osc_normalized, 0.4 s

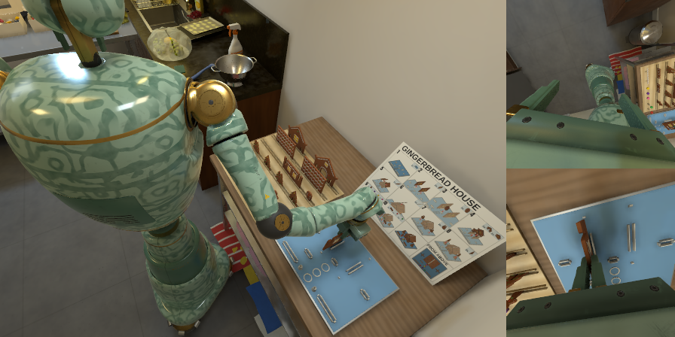R -61 -665 99, 0 1 -100, -86 -50 -1, 6. L 346 223 520, 0 0 -100, 0 -100 0, 110. Base. Camera -477 -337 942, 64 0 -77, 4 -100 3

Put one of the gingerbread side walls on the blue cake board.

[-0.008, -0.004, -0.071, -0.012, 0.009, -0.013, 0.87, 0.000, 0.000, 0.000, 0.000, 0.000, 0.000, -1.00, 0.000, 0.000, 0.000]
